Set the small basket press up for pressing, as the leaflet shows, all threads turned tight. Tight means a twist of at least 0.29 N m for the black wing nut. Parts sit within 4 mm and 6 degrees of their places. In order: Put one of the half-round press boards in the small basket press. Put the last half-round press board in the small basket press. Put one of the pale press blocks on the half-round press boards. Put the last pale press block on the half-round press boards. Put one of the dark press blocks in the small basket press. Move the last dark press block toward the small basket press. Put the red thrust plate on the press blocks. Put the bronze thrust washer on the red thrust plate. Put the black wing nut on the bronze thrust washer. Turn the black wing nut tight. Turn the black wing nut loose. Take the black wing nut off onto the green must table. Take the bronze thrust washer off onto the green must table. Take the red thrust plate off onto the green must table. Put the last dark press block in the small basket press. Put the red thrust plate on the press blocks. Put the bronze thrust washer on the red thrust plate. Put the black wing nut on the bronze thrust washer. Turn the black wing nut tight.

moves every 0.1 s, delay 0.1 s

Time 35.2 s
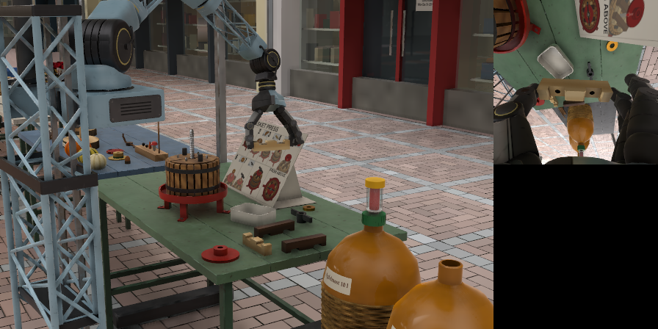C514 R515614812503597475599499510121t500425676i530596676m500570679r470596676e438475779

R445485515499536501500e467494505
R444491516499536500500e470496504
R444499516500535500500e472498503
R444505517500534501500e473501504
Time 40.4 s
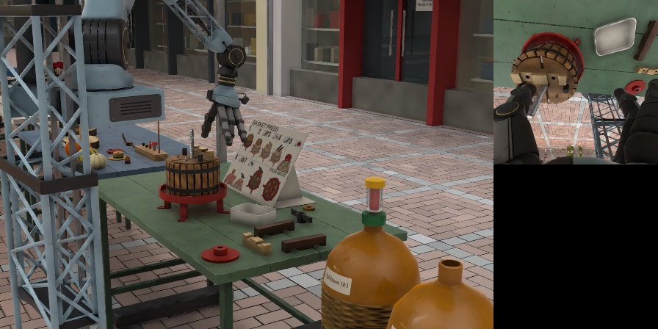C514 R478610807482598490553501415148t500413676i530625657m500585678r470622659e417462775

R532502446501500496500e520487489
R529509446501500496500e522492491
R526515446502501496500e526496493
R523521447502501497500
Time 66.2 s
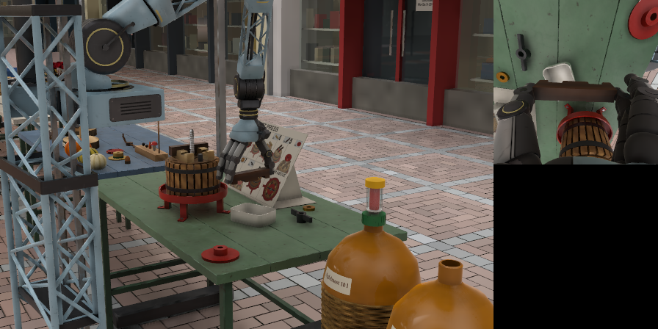C514 R497629776500600501417500445138t500417678i530595676m500578681r470594676e503460718

R458463533499502500500
R456467536500502501500
R455472538500502501500
R455479541500502500500e480496523
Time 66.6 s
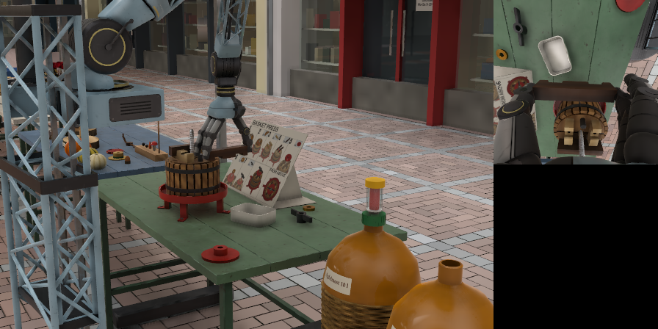C514 R478614791500600500415500448138t500417678i530595676m500578681r470594676e491452725

R455487545500502500500e481503529
R459496545
R464506544500501501500
R472513537
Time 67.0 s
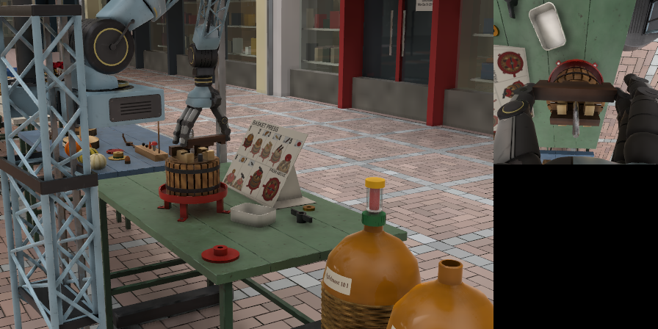C514 R460612810500600499414500450138t500417678i530595676m500578681r470594676e483456739

R482513527501501500500
R491509515
hold
R500500500
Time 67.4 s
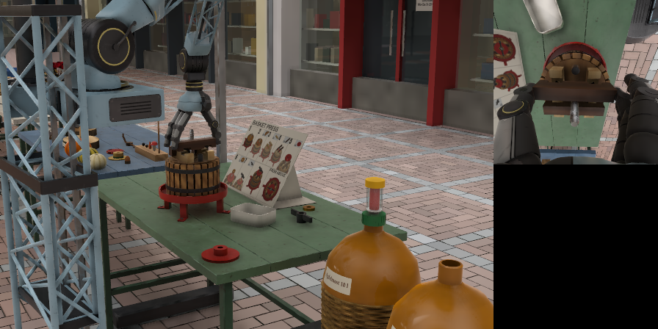C514 R455616818500600500413500450138t500417678i530595676m500578681r470594676e481460747

hold
hold
R501504499
R501509498
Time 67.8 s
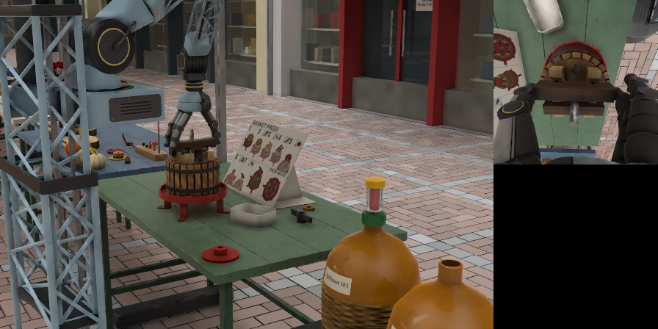C514 R455617818500600500413500450138t500417678i530595676m500578681r470594676e481461747

R501511498
R501510499
R500510500
R499510500
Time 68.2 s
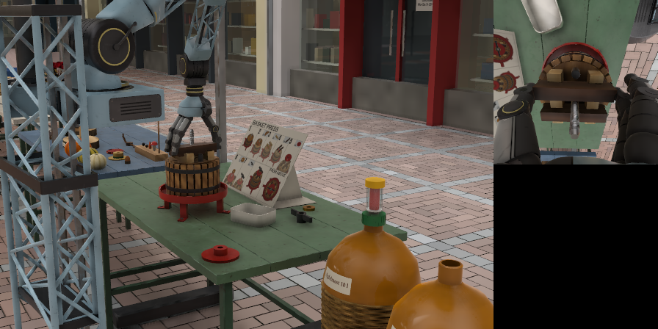C514 R456621817500600500413500450138t500417678i530595676m500578681r470594676e481463748

hold
hold
hold
R500501500
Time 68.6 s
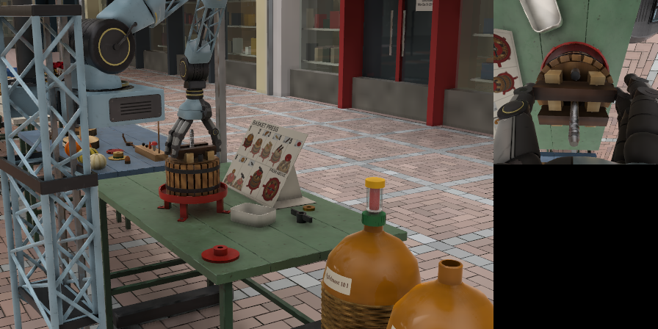C514 R455623817500600500413500450138t500417678i530595676m500578681r470594676e481464749

Rt500517504m500470504
Rt500506502m500490503
Rt500499500m500500501
Rm500499500
Rm500498500
hold
Rt500502501
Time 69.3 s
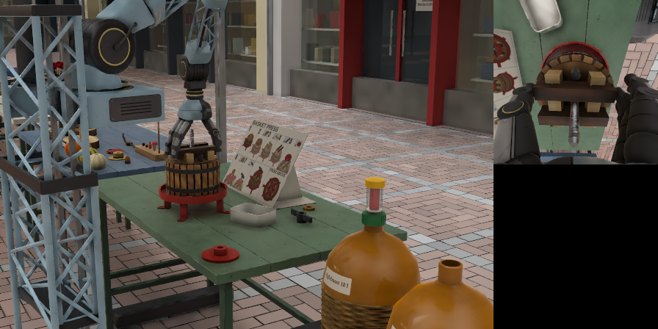C514 R455623817500600500413500450143t500414678i530595676m500581680r470594676e481464750

R501498499m500497501
R501491500t500503501
R500484499
R501486495499501500500t500503501m500496502
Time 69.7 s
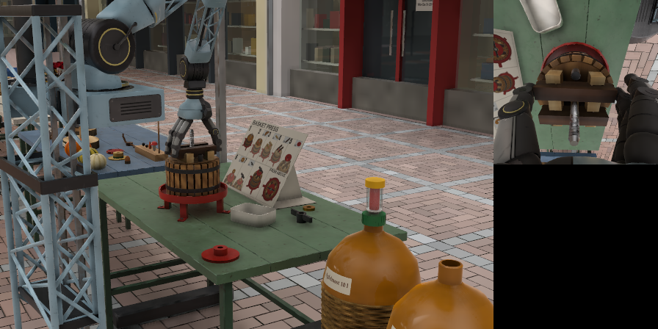C514 R456621817500600500413500450143t500415678i530595676m500581680r470594676e481462748

R503493489499502500500t500503501
R507502477499504499500m500495502
R510508464498507499500t500501500i500529481m500498500r500530481
R512513453496509499500t500510503i500524485m500482503r500525485
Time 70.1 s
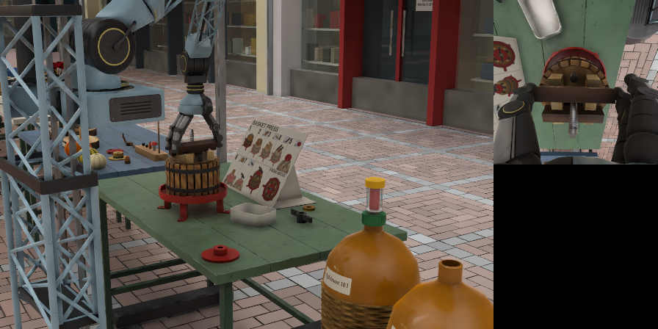C514 R457618812501600499412500453142t500415678i530595676m500581681r470594676e480459746

R515516447496510498500t500521505i500511493m500465504r500511493
R516519444496511498500t500525504i500492505m500462502r500492505e502495494
R515519443495511499500t500520501i500492505m500472499r500492505e504498495
R515520443495511499500t500483494i500512491m500529494r500512491e503500497
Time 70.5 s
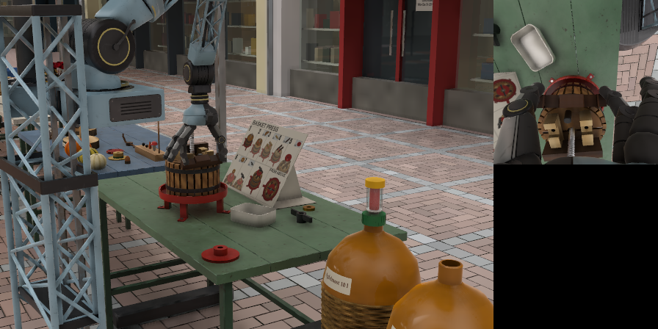C514 R464626787502600493405500469087t500435682i530611667m500545684r470611667e481455742

R515520443495511499500t500480493m500534494r500515489
R514520443495512499500t500486494m500526494
R515520443495512499500t500501497m500503497
R514521444494512499500t500507499m500494499
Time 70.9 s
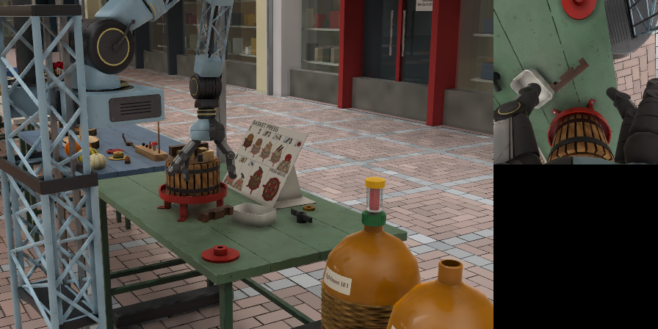C514 R470635762502599486401500486127t500421677i530624657m500572679r470624658e482457742

R514522444494512499500t500509500m500490500
R514522444494512500500t500510500m500489500
R513522444494512500500t500510500m500489500
R511524447494514500500m500489500
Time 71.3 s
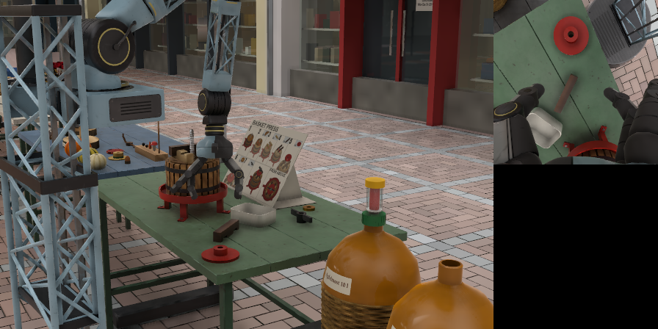C514 R476645737498598478400499505105t500432676i530625657m500561678r470624657e487464744

R509525452494515500500t500507500m500489500
R506525457494515501500t500507500m500488500
R504524463494514501500t500508500m500489500
R503518472495511501500t500509500m500495500
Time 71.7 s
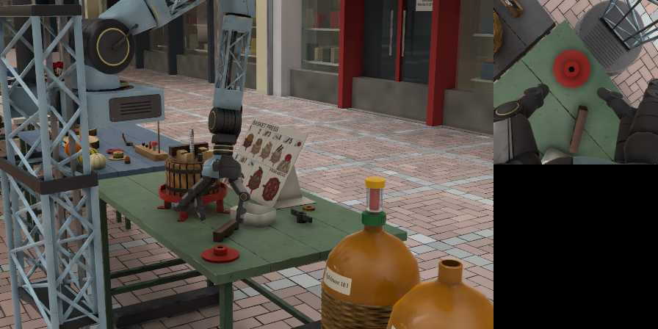C514 R480656717491595471404500527084t500440676i530625657m500547678r470624657e497477743

R501512482497507501500t500509500m500496500
R500506491t500509500
Rt500509500
R500500501500500500500t500506499i500499501m500488498r500498501
